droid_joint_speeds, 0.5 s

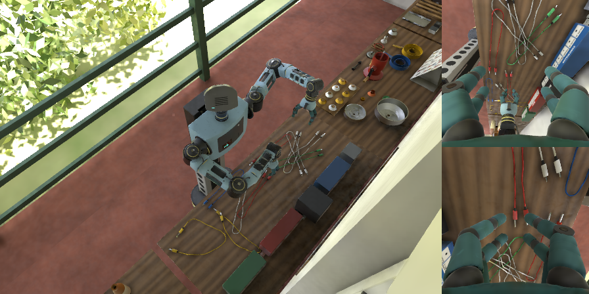R joints 77 -3 -95 94 76 -90 -87, 322 102 942, 1 -5 -100, -100 -9 0, 26, tips 19 -21 131, 19 21 131, -19 21 131, -19 -21 131. L joints 89 111 -69 122 115 -100 -154, 298 413 1135, 4 -26 -97, 98 17 0, 88, tips 19 52 131, 19 -52 131, -19 -52 131, -19 52 131. Torso joints 760. Base. Camera 775 -660 2594, -40 35 -85, 71 70 -5

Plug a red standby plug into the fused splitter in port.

[-0.11, -0.01, -0.13, -0.09, -0.12, 0.13, -0.04, 0.76, 0.000, 0.000, 0.000, 0.000, 0.000, 0.000, 0.000, 0.000, 0.000, 0.000, 0.000, 0.000, 0.00, 0.00, 0.00, 0.00, 0.00, 0.00, 0.00, 0.21, 0.000, 0.000, 0.000, 0.000, 0.000, 0.000, 0.000, 0.000, 0.000, 0.000, 0.000, 0.000, 0.000, 0.000, 0.000, 0.000]
